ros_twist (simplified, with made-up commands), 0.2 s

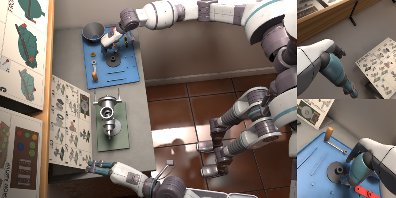R 693 -428 937, 0 0 -100, 100 9 0, 29, tips 21 23 153, 22 92 155, 9 54 93. L 695 301 1216, 60 -22 -77, -72 26 -64, 119, tips 21 14 152, 30 -130 154, 6 -130 154. Base. Camera 571 515 2225, -4 -44 -90, -100 8 0

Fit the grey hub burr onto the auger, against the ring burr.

right_twist: {linear: {x: 0.004, y: 0.013, z: -0.038}, angular: {x: 0.00, y: 0.00, z: 0.00}}
right_gripper: {position: 0.023}
right_thumb: {thumb_x: 0.005, thumb_y: 0.003, thumb_z: 0.000}
right_index: {index_x: 0.005, index_y: -0.015, index_z: 0.000}
right_middle: {middle_x: 0.000, middle_y: 0.000, middle_z: 0.000}
left_twist: {linear: {x: 0.000, y: 0.000, z: 0.000}, angular: {x: 0.00, y: 0.00, z: 0.00}}
left_gripper: {position: 0.119}
left_thumb: {thumb_x: 0.000, thumb_y: 0.000, thumb_z: 0.000}
left_index: {index_x: 0.000, index_y: 0.000, index_z: 0.000}
left_middle: {middle_x: 0.000, middle_y: 0.000, middle_z: 0.000}
cmd_vel: {linear: {x: 0.000, y: 0.000}, angular: {z: 0.00}}
